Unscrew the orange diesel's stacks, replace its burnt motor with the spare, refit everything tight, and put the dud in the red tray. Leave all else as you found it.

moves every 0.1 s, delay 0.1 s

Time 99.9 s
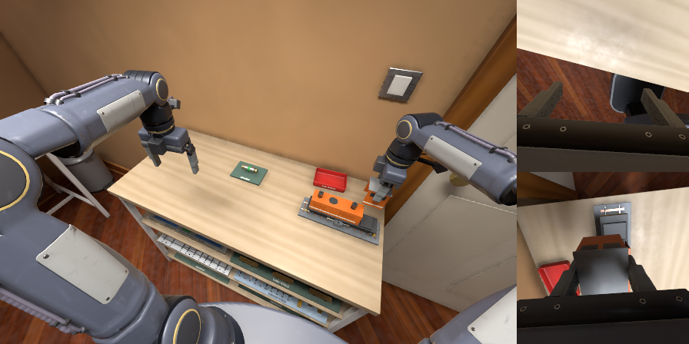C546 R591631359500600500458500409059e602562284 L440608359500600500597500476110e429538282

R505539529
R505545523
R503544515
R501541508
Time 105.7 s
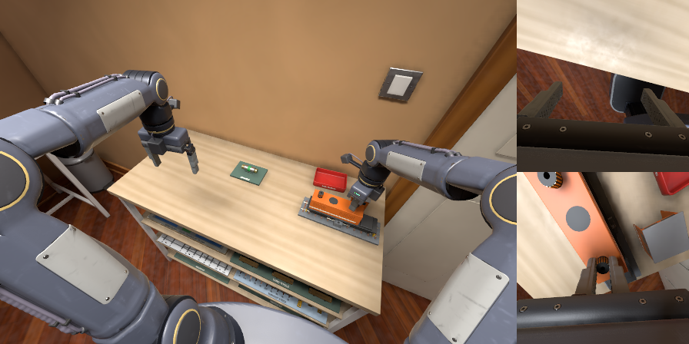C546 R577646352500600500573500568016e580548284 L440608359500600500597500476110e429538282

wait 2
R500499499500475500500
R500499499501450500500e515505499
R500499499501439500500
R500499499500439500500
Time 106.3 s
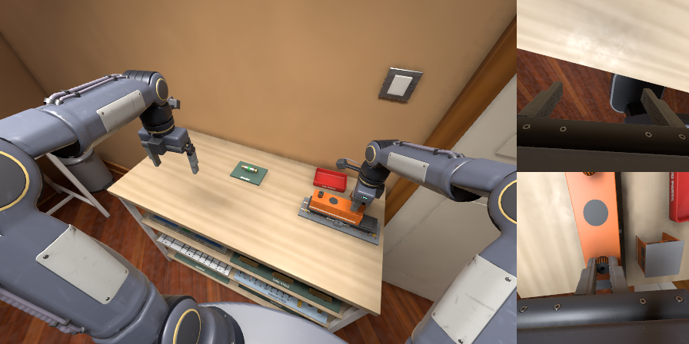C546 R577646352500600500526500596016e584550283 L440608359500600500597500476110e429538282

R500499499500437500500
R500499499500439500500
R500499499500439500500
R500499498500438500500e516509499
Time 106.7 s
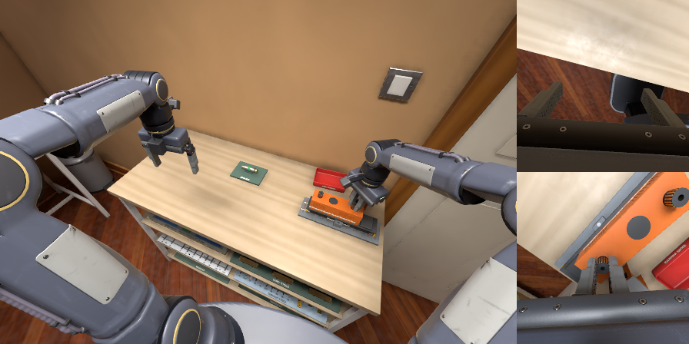C546 R577646353500600500441500580016e589552283 L440608359500600500597500476110e429538282

R500499498500438500500
R500499498500438500500
R500499498500439500500
R500499498500438500500
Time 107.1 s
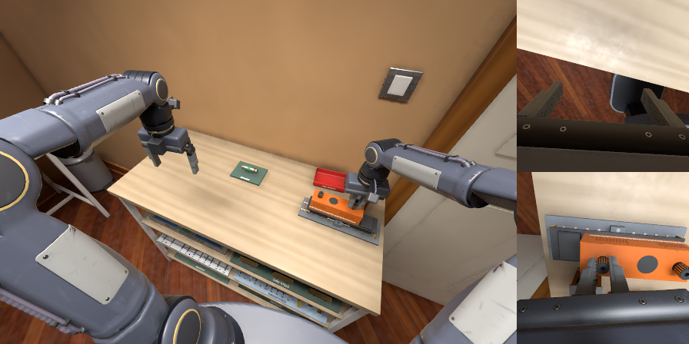C546 R577646352500600500400500503016e595556283 L440608359500600500597500476110e429538282

R500500498500439500500
R501500498500439500500e515511500
R501500498500438500500
R501500498500439500500
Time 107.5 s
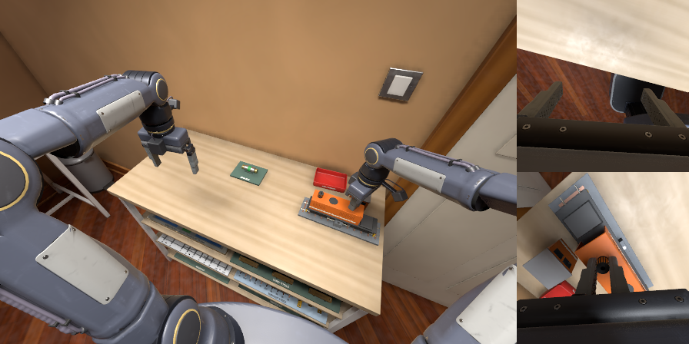C546 R577646353500600500436500424016e601560283 L440608359500600500597500476110e429538282

R501500498500439500500
R501500498500439500500
R501500499500439500500e513514500
R501500499500442500510
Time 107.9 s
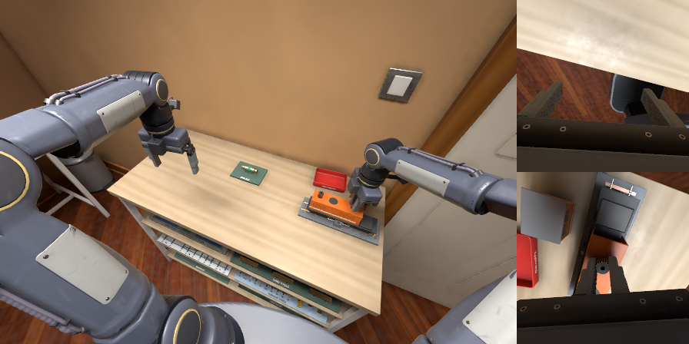C546 R577646352500600500519500402016e605564283 L440608359500600500597500476110e429538282

R501500499500463500507
hold
R501500499500498500500
hold
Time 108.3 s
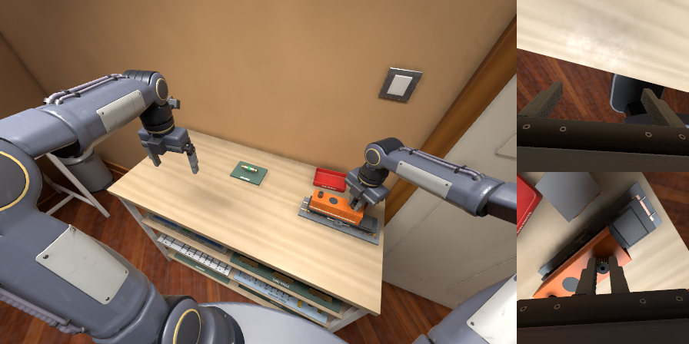C546 R577646352500600500550500413023e607566283 L440608359500600500597500476110e429538282

hold
R500499499500504500500
R500499499500524500500
R500499499501547500500
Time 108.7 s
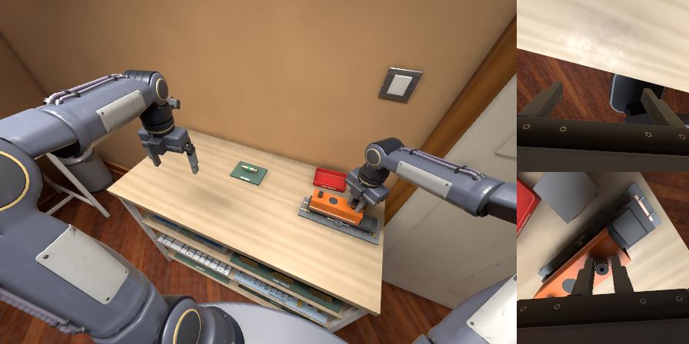C546 R578646352500600500537500407023e606565283 L440608359500600500597500476110e429538282

R499499499500557500500e491491500
R499499499500560500500
R500499500500561500500
R500499499500559500500
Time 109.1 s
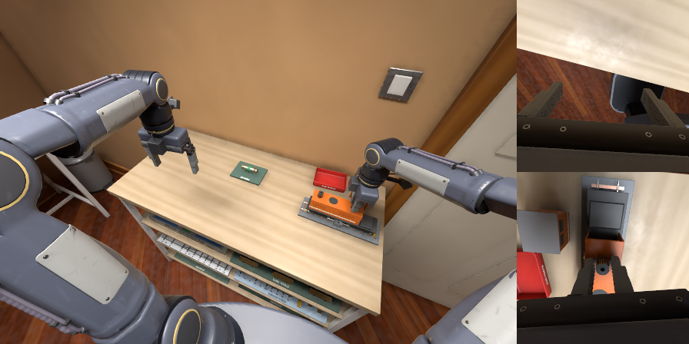C546 R577646352500600500454500411023e602560283 L440608359500600500597500476110e429538282

R500499499500559500500
R500499499500561500500e490492501
R500500499500561500500
R500500499500560500500
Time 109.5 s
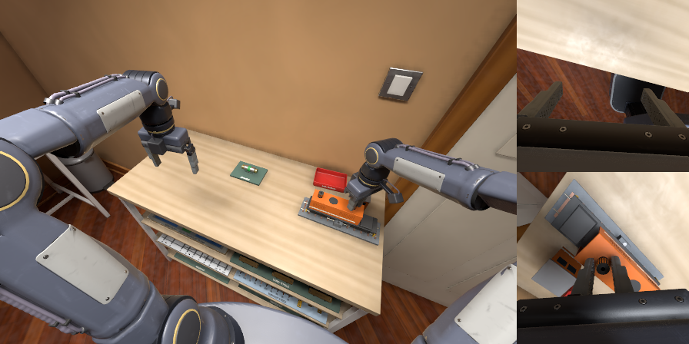C546 R578646352500600500403500477023e597557283 L440608359500600500597500476110e429538282

R500499499500560500500
R500499499500560500500
R500499499500560500500e490494501
R500499499501560500500
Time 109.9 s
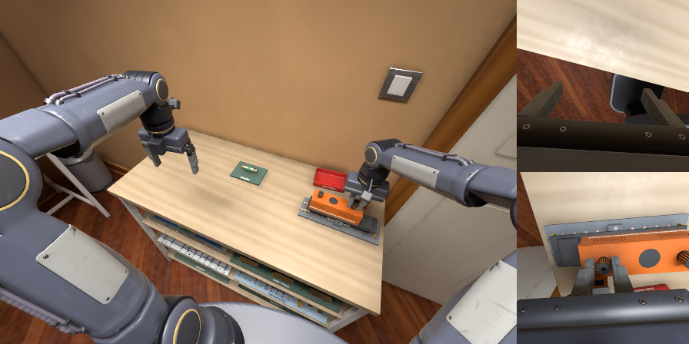C546 R577646352500600500420500560023e592553283 L440608359500600500597500476110e429538282

R500499499501560500500
R499499499500559501500
R500499499500559501500
R501500499500557500486
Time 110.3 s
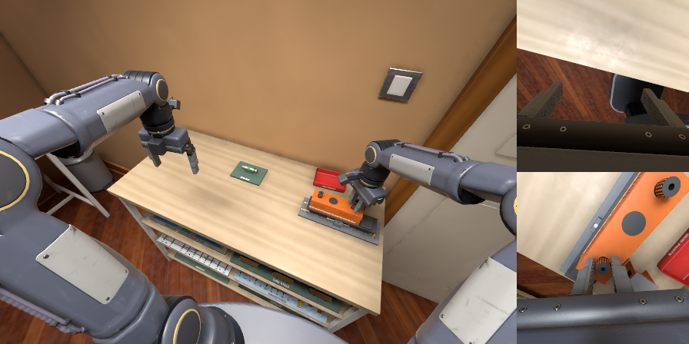C546 R577646352500600500494500600023e586551283 L440608359500600500597500476110e429538282

R500500499500537500500
R499499499500514500500
R500499499
hold
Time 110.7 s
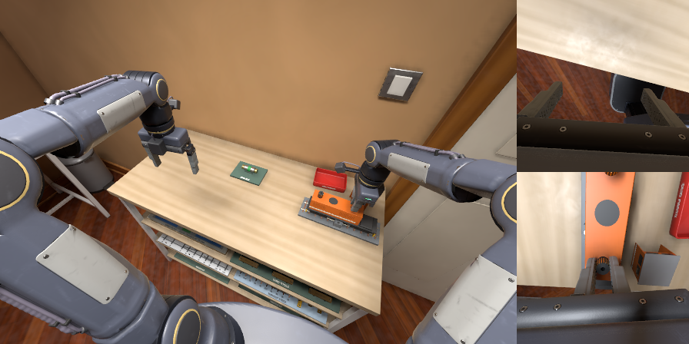C546 R577646352500600500527500596016e584550284 L440608359500600500597500476110e429538282

hold
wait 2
R500499499500475500500e509505499
R500500499500450500500
R500500499500440500500
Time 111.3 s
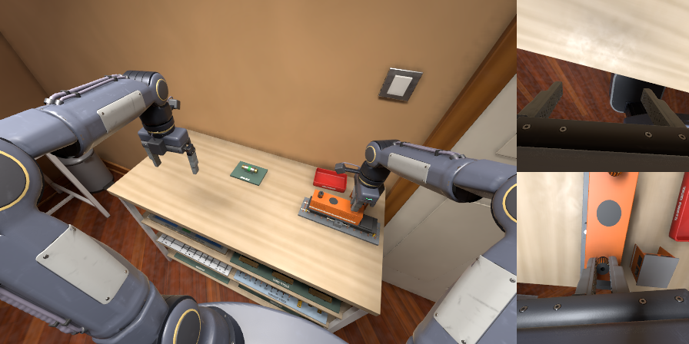C546 R577646352500600500503500600016e587551283 L440608359500600500597500476110e429538282

R500500499500439500500
R500500499500437500500
R500500499500439500500
R500500499500439500500e515509499
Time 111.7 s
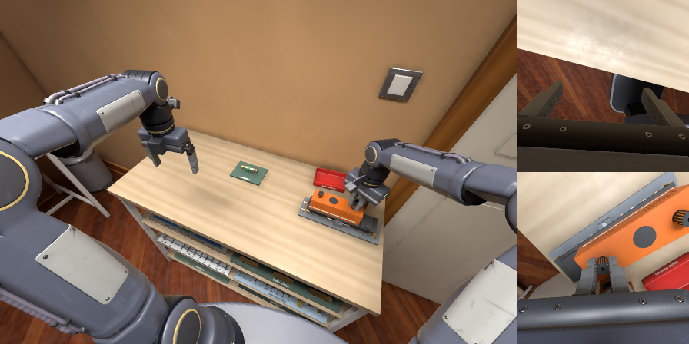C546 R577646353500600500424500565016e592553283 L440608359500600500597500476110e429538282

R501500499500439500500
R501500499500439500500
R501500499500438500500
R500500499500439500500
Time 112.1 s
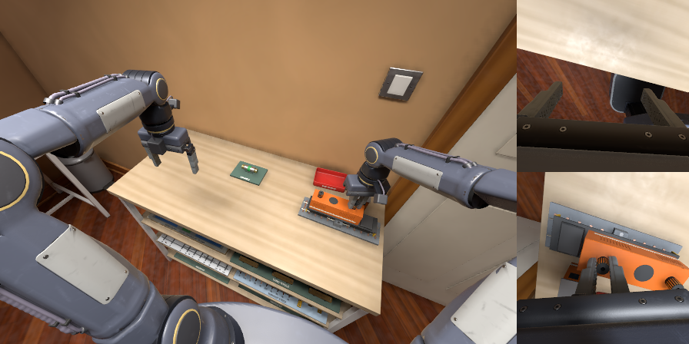C546 R577645353500600500402500481016e597557283 L440608359500600500597500476110e429538282

R500500499501438500500e514511500
R501500499501439500500
R501500499500438500500
R501500499500438500500
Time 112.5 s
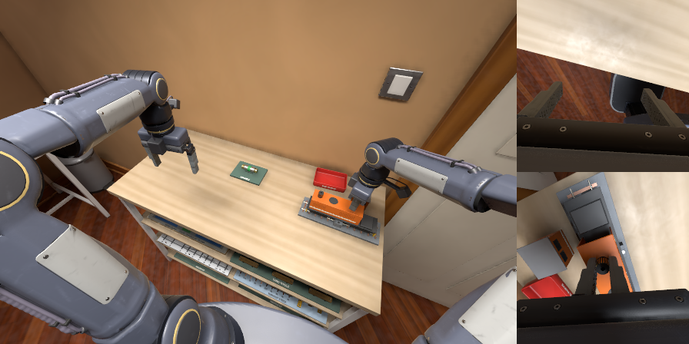C546 R577645353500600500454500411016e602561283 L440608359500600500597500476110e429538282

R501500499500439500500e513513501
R501500499500438500500
R501500499500438500500
R501500499500439500500
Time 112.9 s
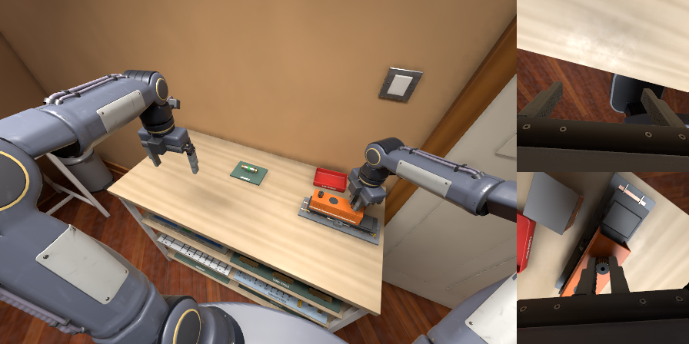C546 R577645353500600500540500408016e607566283 L440608359500600500597500476110e429538282

R501500499500442500510e511513501
R501500499501462500507
hold
R501500499500498500500
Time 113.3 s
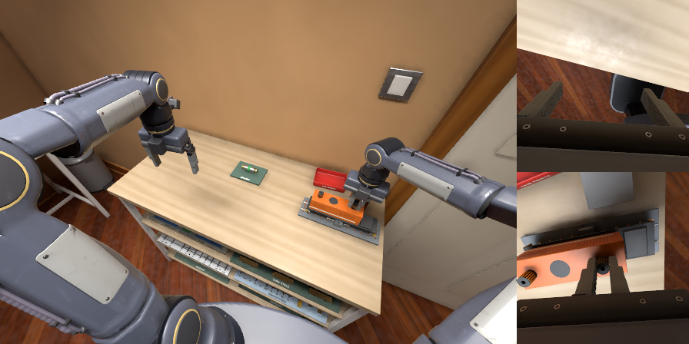C546 R578646352500600500588500452023e610569283 L440608359500600500597500476110e429538282

R499499499500504500500
R499499499500524500500
R499499499500545500500
R499499499500556500500e491490500
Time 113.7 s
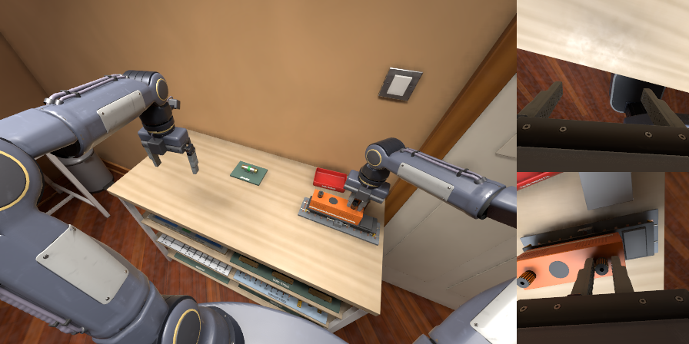C546 R578646352500600500576500434023e608567283 L440608359500600500597500476110e429538282

R500499499500558500500
R500500499500558500500
R500499499500558500500
R500499499500558500500
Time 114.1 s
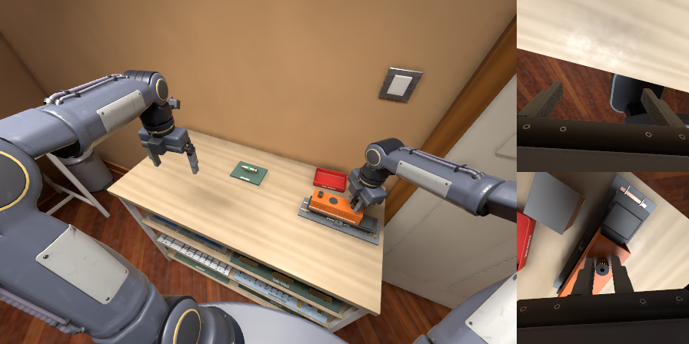C546 R577646352500600500501500400023e604562283 L440608359500600500597500476110e429538282

R500499499500557500500e491492500
R500499499500557500500
R500499499500558500500
R500499499500557500500
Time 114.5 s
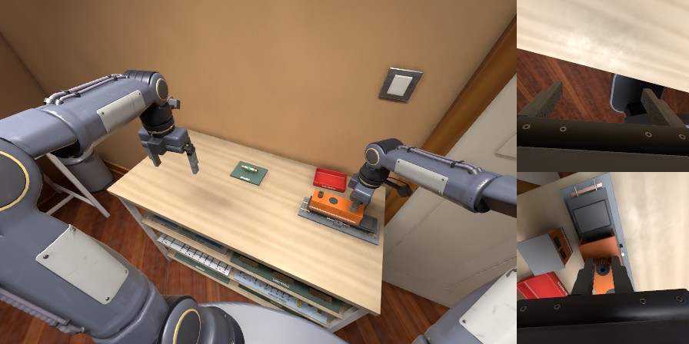C546 R578646352500600500426500433023e599558282 L440608359500600500597500476110e429538282

R500500499500558500500
R500499499500558500500e491494501
R500499500500558500500
R500499499500557500500
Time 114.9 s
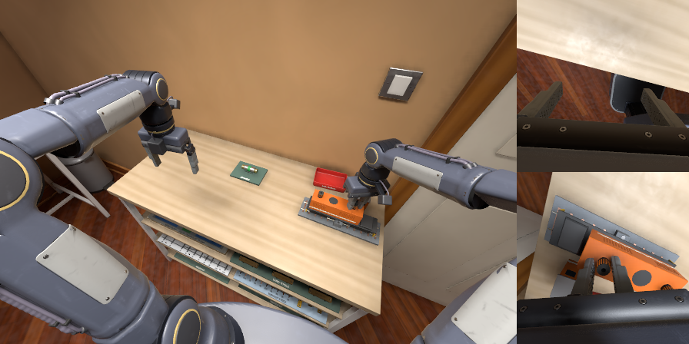C546 R578646352500600500401500511023e595555283 L440608359500600500597500476110e429538282

R500499499500558500500
R499499499501557500500
R500500499501559500500
R500500499500557500500
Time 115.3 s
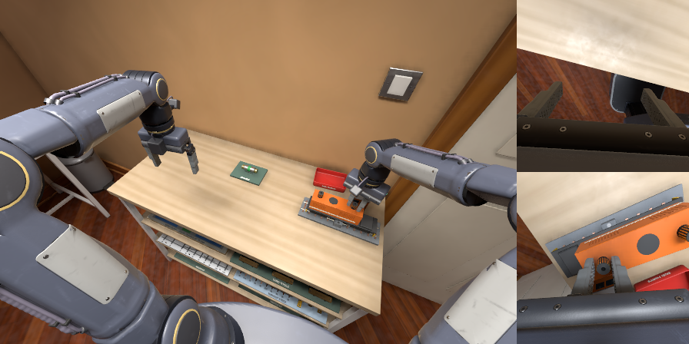C546 R577646352500600500442500581023e589552283 L440608359500600500597500476110e429538282

R500499499500558500500e490496502
R500499499500558500500
R500499499500559500500
R500499499500558500500
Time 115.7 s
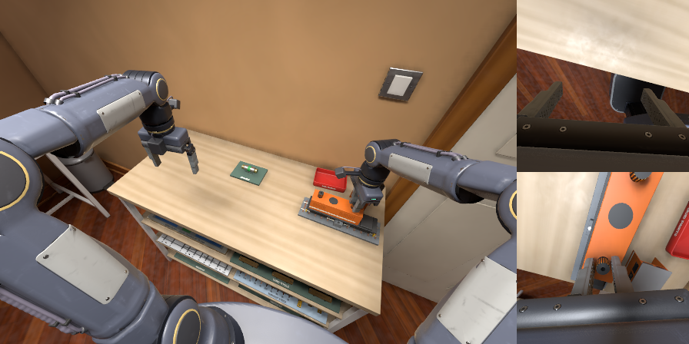C546 R578646352500600500523500597023e584550284 L440608359500600500597500476110e429538282

R500500499500557500500
R500500499501559500500
R500499499501555500486e489497502
R500499499500534500500
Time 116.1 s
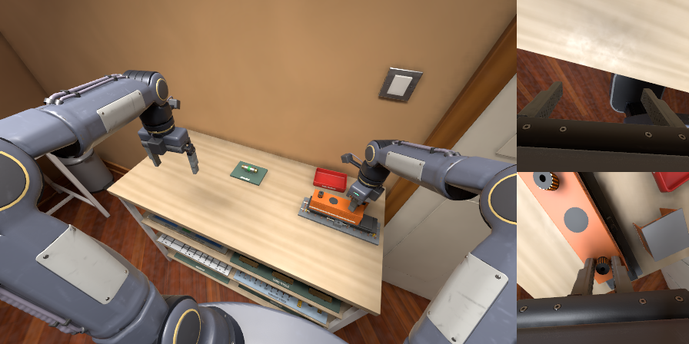C546 R577646352500600500588500548023e578548284 L440608359500600500597500476110e429538282

R501499499500513500500
hold
R500499499
hold
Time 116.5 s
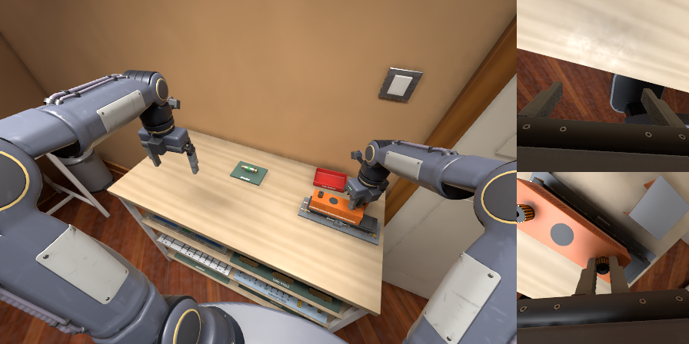C546 R577646352500600500596500528016e577548284 L440608359500600500597500476110e429538282

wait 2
R500499499500476500500
R500499499500451500500
R500499499500442500500
R500499499500441500500
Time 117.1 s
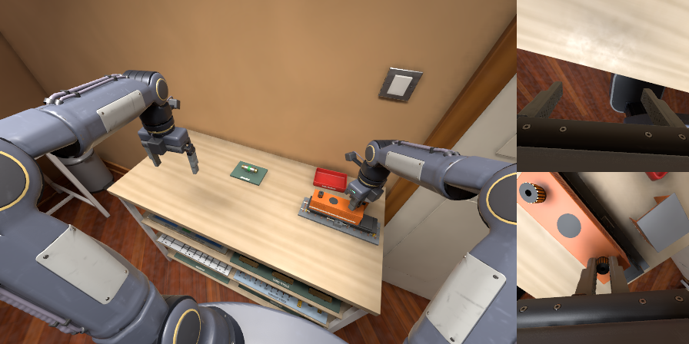C546 R577646352500600500574500567016e581549284 L440608359500600500597500476110e429538282

R500499499500441500500
R500499499500440500500e517507499
R500499499500441500500
R500500499500441500500
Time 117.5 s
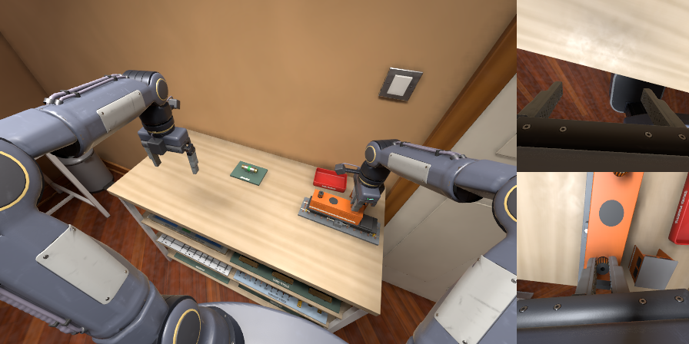C546 R577646352500600500497500600016e587551283 L440608359500600500597500476110e429538282

R500500499500440500500
R500500499500440500500
R500500498500440500500
R500500498500439500500
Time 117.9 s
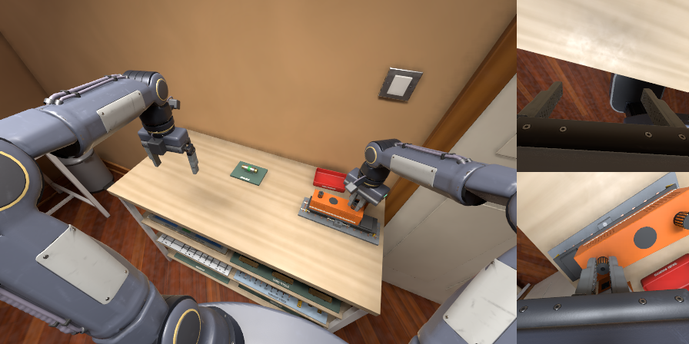C546 R577646353500600500422500562016e592554283 L440608359500600500597500476110e429538282

R500500498500441500500e515510499
R500500498500442500500
R500500498500442500500
R501500498500441500500
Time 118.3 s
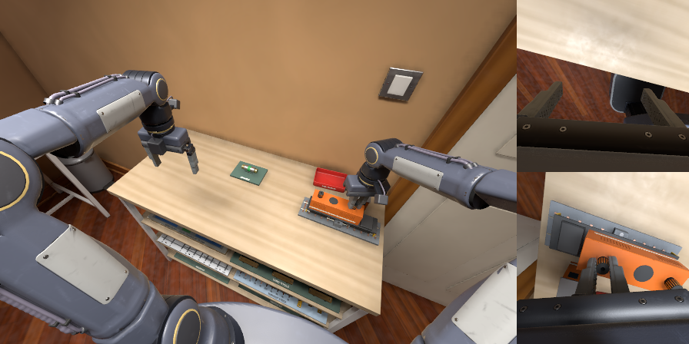C546 R577646353500600500402500480016e597557282 L440608359500600500597500476110e429538282

R501500498500441500500
R501500498500440500500e513511501
R501500498500440500500
R501500498500440500500
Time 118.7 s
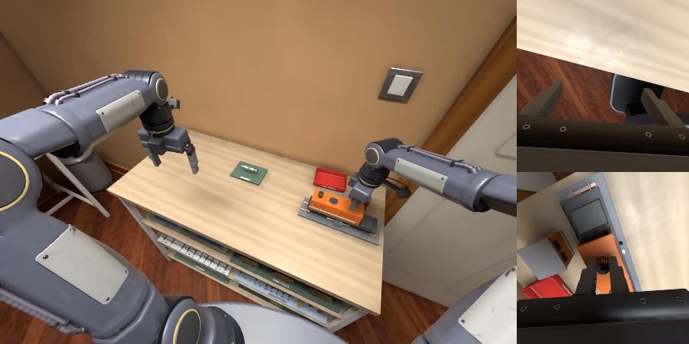C546 R577646352500600500451500413016e602561282 L440608359500600500597500476110e429538282

R501500499500441500500
R501500499500442500500e512513501
R501500499500440500500
R501500499501440500500
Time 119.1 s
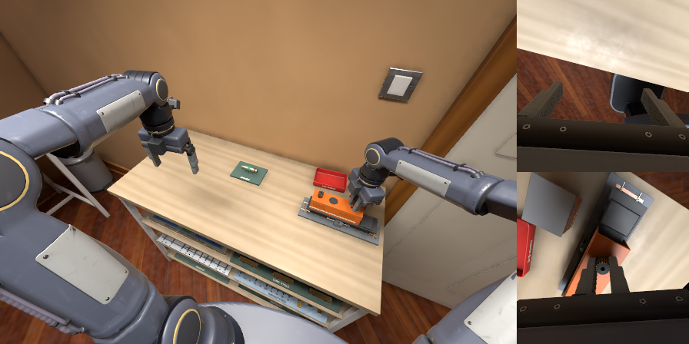C546 R577646352500600500535500406016e607566283 L440608359500600500597500476110e429538282

R501500499501441500500e511514501
R501500499500444500510
R501500499500465500507
hold
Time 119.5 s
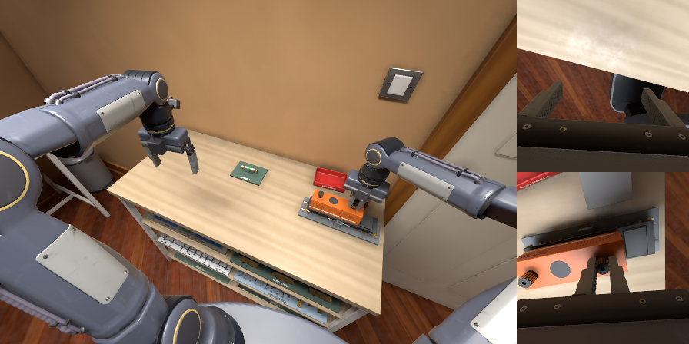C546 R577645352500600500592500461016e610570283 L440608359500600500597500476110e429538282

R501500499501498500500
hold
hold
R499499499500504500500
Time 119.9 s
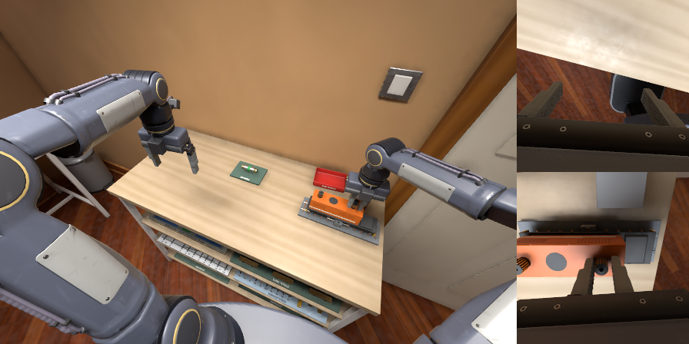C546 R578646352500600501594500466023e611570283 L440608359500600500597500476110e429538282

R499499499500524500500
R499499499500545500500
R500500499500555500500e492491501
R500499499500557500500
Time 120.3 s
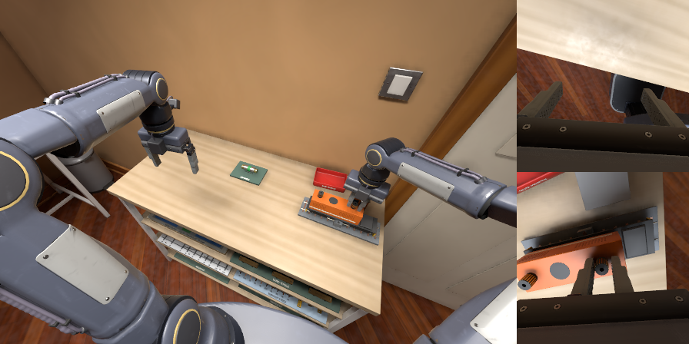C546 R577645352500600501570500429023e608567283 L440608359500600500597500476110e429538282

R500500499500557500500
R500499500500557500500
R500499499500559501500
R500499499500558501500e491492500
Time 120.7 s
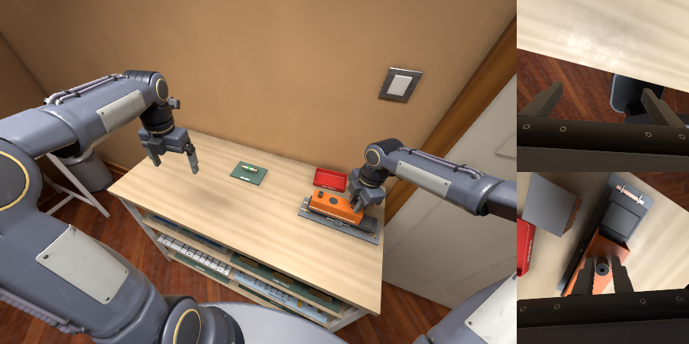C546 R578646352500600500494500400023e603562282 L440608359500600500597500476110e429538282

R500499499500558500500
R500499499500559500500
R500499499500558500500
R500499499500558500500
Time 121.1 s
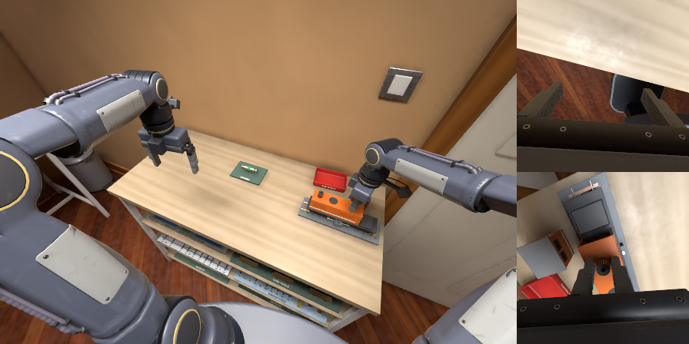C546 R578646352500600501421500439023e599558282 L440608359500600500597500476110e429538282

R500499499500557500500e491494502
R500499499500558500500
R500500499500557501500
R500500499500557501500
